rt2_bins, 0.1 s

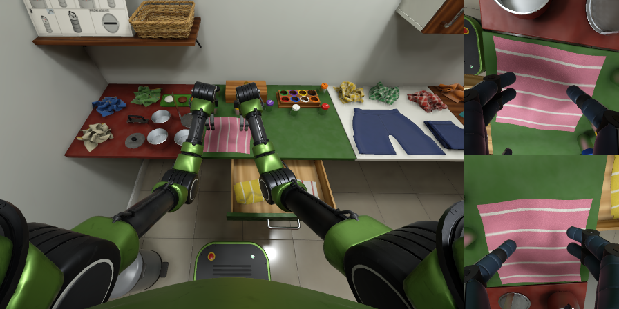R 706 -54 917, 0 0 -100, -100 0 0, 65, tips 0 -42 145, 12 40 147, -12 41 147. L 710 106 918, 0 1 -100, 100 4 0, 66, tips 0 42 145, 12 -41 147, -12 -41 147. Base. Head 0 57. Camera 106 0 1565, 54 0 -84, 0 -100 0

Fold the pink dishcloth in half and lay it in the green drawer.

0 129 128 128 128 128 128 122 128 128 128 128 128 128 128 128 128 129 128 128 128 128 128 121 128 128 128 128 128 128 128 128 128 128 128 128 128 128
